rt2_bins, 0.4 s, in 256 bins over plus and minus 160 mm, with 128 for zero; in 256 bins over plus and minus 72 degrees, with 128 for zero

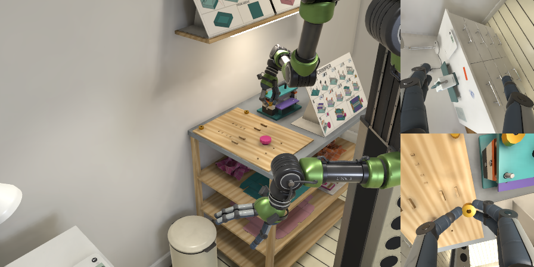R 98 -668 132, -6 -2 -100, -88 -48 7, 17, tips 0 -17 145, 12 18 147, -12 17 146. L 416 191 198, 76 -7 -65, -64 6 -76, 126, tips 0 75 145, 12 -74 147, -12 -74 147. Base. Camera 556 947 996, -6 -85 -52, -99 10 -6

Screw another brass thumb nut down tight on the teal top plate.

0 105 82 142 129 126 132 250 128 128 128 128 128 128 128 128 128 128 128 128 128 128 128 0 128 128 128 128 128 128 128 128 128 128 128 128
